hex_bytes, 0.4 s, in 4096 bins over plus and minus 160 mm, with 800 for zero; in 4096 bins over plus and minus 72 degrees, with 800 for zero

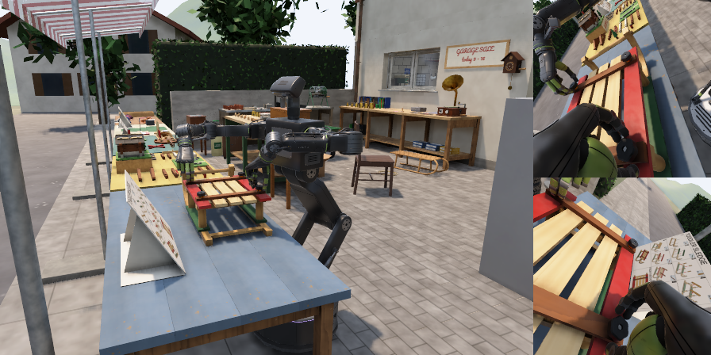R -346 415 1595, -1 100 -1, 20 -1 -98, 40, tips 15 19 124, 24 74 126, 6 74 125, -10 40 63, -21 39 56. L -32 414 1446, 0 100 1, 68 0 -73, 40, tips 15 -19 124, 23 -74 125, 6 -74 126, -10 -41 61, -22 -39 57. Base. Camera 592, 0 25 97, 100 0 0

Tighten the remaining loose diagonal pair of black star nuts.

8027F47F58008036BA96E80080080080080080080080080080180181F7FC7FF81B80A7FC8018068053B796480080080080080080080080080080080081680980180F800800800
